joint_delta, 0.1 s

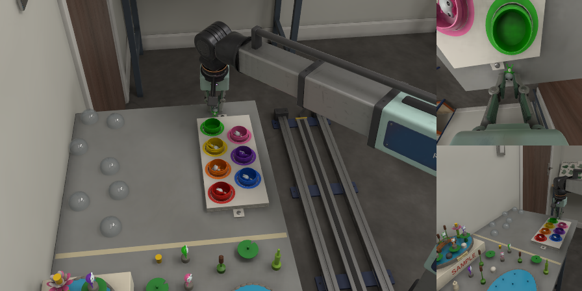R joints 91 85 145 147 -6 -79 48, 18 -769 20, -10 -9 -99, 67 -74 0, 15. Torso joints 624. Base. Camera 720 -101 861, -51 -48 -72, -68 73 0

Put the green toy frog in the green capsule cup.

R499511499499500490499495 B500500500
